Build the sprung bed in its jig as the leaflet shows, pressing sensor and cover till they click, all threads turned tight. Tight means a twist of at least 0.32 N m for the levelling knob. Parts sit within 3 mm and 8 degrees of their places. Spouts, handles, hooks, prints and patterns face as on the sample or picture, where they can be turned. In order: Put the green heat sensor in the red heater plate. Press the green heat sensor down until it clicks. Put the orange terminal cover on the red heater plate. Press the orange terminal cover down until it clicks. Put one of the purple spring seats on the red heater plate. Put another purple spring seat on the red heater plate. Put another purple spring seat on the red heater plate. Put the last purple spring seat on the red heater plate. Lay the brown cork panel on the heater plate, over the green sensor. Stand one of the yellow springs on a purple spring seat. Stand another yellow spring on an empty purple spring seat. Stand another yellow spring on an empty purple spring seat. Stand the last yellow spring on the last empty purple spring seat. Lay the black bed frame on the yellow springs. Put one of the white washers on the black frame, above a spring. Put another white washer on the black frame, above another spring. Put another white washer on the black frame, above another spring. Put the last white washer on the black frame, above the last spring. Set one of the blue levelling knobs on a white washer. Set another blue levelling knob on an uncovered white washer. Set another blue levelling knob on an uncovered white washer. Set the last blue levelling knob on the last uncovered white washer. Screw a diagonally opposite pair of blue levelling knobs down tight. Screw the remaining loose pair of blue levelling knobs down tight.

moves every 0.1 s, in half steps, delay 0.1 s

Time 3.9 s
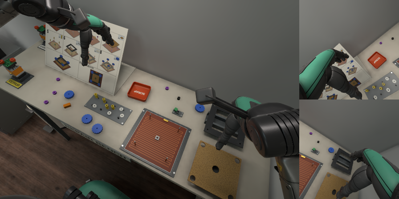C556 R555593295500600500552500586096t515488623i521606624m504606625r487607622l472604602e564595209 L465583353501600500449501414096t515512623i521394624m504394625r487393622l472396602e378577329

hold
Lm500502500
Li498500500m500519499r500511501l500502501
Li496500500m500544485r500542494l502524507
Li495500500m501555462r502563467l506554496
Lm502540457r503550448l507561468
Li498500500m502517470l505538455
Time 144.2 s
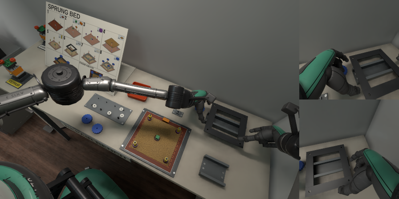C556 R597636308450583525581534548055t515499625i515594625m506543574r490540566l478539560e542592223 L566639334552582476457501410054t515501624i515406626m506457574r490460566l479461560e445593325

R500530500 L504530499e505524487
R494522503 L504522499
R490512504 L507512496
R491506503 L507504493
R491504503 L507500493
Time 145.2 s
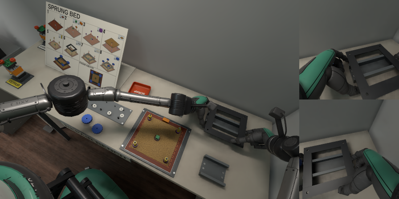C556 R595643309450583525581534548055t515499625i515595625m506543574r490540566l478539560e542595222 L569647333552582476457501410054t515501624i515406626m506457574r490460566l479461560e448598319

hold
R500484500 L500484500
R500468500 L500468500
R499450501501498499500 L500452500
R493444498i500499501e506476495 L494444497
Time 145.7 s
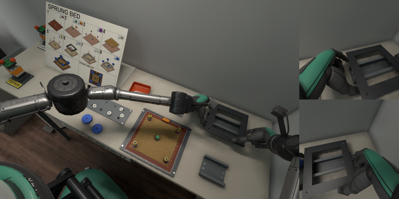C556 R595640309450583525581534548055t515499625i515595625m506543574r490540566l478539560e542594221 L569644333552582476457501410054t514501624i515406625m506457574r490460566l479461560e448597320

R479446495e507476475 L480446494t501500500i501500500
R461458490 L462456491
R438476486i500498500 L438474486e448482567
R420488484500500500500i501497500 L420488481e435486571
R410498480 L412498478e430494565
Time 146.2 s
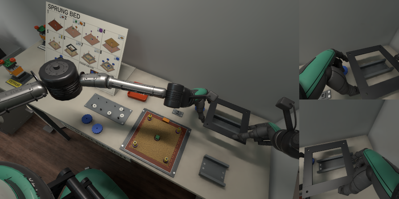C556 R587629307450583525581533549055t515499625i514595626m506543574r490540566l478539560e543590212 L562632331553582477457501410054t514501624i515406625m506457574r490460566l479461560e441591331

R407500479 L409500478e434498556
R409498478 L409500478e433498548
R409498481 L410500480t502501500e435498541
R409498481 L412500478e433498537
R409500481 L410502480e437500532
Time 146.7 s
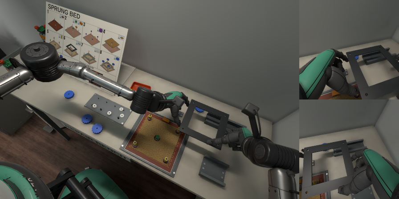C556 R564629302451583525581533548054t515499625i515594625m506543574r490540566l478539560e542589195 L538631326553582477457502410054t514501624i515406625m506457574r490460566l479461560e422590345

R410500480 L412500478t502500500e434500529
R410500480 L412500478e437498523
R410498480 L410500477e437498520
R410498480 L412500478e434500517
R417500481 L419502480e439502513
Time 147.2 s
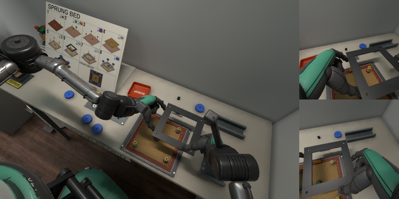C556 R540629296450583525581533548055t515499625i515594625m506543574r490540566l478539560e539588186 L514632320553582477457502410055t515501624i515406625m506457574r490460566l479461560e405590353

R428502485 L430504483e447500508
R451516488 L450516487
R473524495i501498501 L472524493
R489530500 L489532497
R497526500i502498500 L499528499
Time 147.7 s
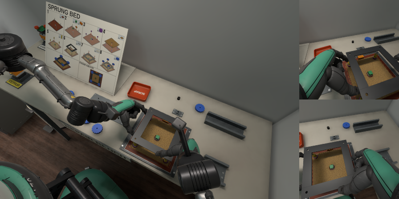C556 R524632293450583525581534549055t515499625i515594625m506543574r490540566l478539560e538588182 L498634317553582477457502410055t515501624i515406625m506457574r490460566l479461560e393591355

R500514500 L500518500
R499504499
hold
Lt501499500
Ri500499501
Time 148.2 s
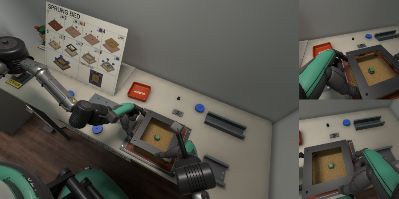C556 R524635293450583525580534549055t515499625i516594625m506543574r490540566l478539560e538589182 L498638317552582476457501410055t515501624i515406625m506457574r490460566l479461560e393594355

R499500501
R500502500500500500500 L501500499
R499506499 L501506499t501500500i500500499
R499510499 L500510500
R497512500 L500512500
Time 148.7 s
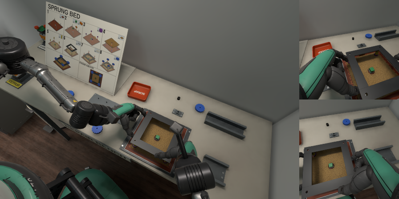C556 R524637293450583525581534549055t515499625i515595626m506543574r490540566l478539560e538589182 L498639317552582476457501410054t515500624i515406625m506457574r490460566l479461560e393594354

R499512501i501497500 L500512500
R500512500 L499512499
R500512500 L499510499i501499501
R499512499i500498500 L500510500t502501501
R499510499t500498500i500501500 L500512500
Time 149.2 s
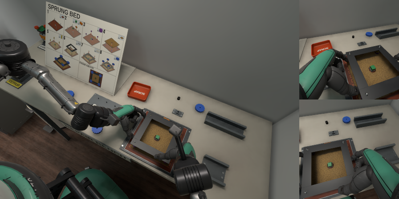C556 R524640293450583525580534549054t515499625i515594625m506543574r490540566l478539560e538590182 L498643317552582476457501410054t515500624i515405625m506457574r490460566l479461560e393596354

R503506497i500502500 L496508501t501503500i500497500e499496501
R510502496t500498500 L490502504t501503500
R513500493i500502500 L487498507t500502500i500499500
R513498493 L486498505t499500500i500501500
R513498493 L488500505
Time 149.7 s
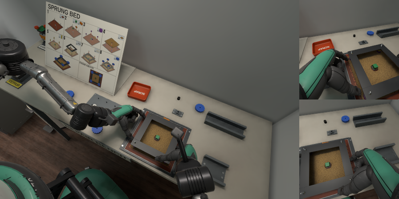C556 R525641292450583525580534549058t515497624i515596625m506543574r490540566l478539560e537590181 L496644318552582476457501410059t516504625i515403625m506457574r490460566l479461560e391595355

R512498495 L488500505
R507500496
R501500499
hold
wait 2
R500496500 L500496500
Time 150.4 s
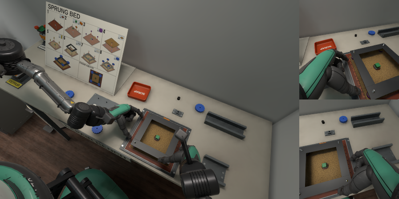C556 R527641291450583525580534549058t515497624i515597625m506543574r490540566l478539560e537590180 L495644319552582476457501410058t515503625i515404625m506457574r490460566l479461560e389595355

R500482500 L499482501500502500500
R503468503499500499500 L499468501501504501500t500499500i500503500
R525462521496496490500 L496470504504514504500t500494499i500509496
R549466539492490483500 L494482508505526509500t500491496i500513489
R567472555491486476500 L494494514505534512500t500489490i500513483
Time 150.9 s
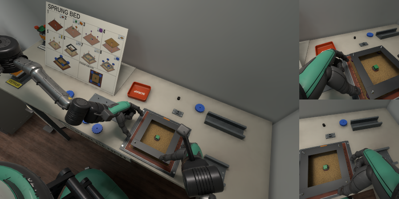C556 R529636292452585524581532549058t515497624i515597625m506543574r490540566l478539560e538589182 L494639319550583475453502412054t515501625i515408625m506457574r490460566l479461560e387593355

R576478561490486471500e523498577 L492500515507536510500t501488484i501511487e470474500
R578480564490488468500e517492580 L492504512507536510500t500490486i501510493e476474500
R580480562490488468500 L491504511508536509500t501489491i502510498e480478499
R578480561490488468500 L493502510508536509500t501489497i501505500
R578482561490490468500 L493504510510536507500t501494499i500502500
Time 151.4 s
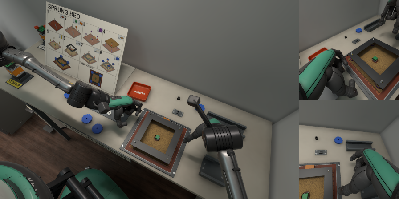C556 R550630308472596510580517557058t515497624i515597625m506543574r490540566l478539560e543589202 L492639322532589467427502431025t516483607i517429608m506457574r490460566l479461560e380586355

R576482558491492470500 L493504510510536507500t500501499i500503499m500500499r500500499l500500499
R567486552493492471500 L491506511510536507500t500503500i500502500m499500500r500500501l500501500
R549490539495494477500e495488545 L491504511511536506500t500499500r500500501l500500501
R533492527498496483500 L491502508513536505500m500500501l500500501
R518494513 L491502508513536505500t500495500
